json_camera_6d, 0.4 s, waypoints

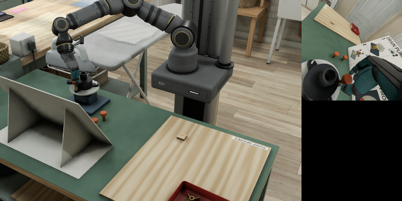R -299 -77 1382, -2 85 53, 41 49 -76, 18, tips 13 19 104, 12 61 105, 5 37 62. Base. Camera 811, 1 -85 -53
{"arm": {"position": [-0.299, -0.077, 1.382], "rotation": [0.910, -0.205, 0.361, 0.414, 0.493, -0.765], "gripper": 0.018, "thumb": [0.013, 0.019, 0.104], "index": [0.012, 0.061, 0.105], "middle": [0.005, 0.037, 0.062]}, "base": [0.000, 0.000, 0.000]}

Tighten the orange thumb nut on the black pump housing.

{"arm": {"position": [-0.298, -0.077, 1.384], "rotation": [0.651, -0.405, 0.642, 0.759, 0.351, -0.549], "gripper": 0.018, "thumb": [0.013, 0.019, 0.104], "index": [0.012, 0.060, 0.105], "middle": [0.005, 0.036, 0.061]}, "base": [0.000, 0.000, 0.000]}
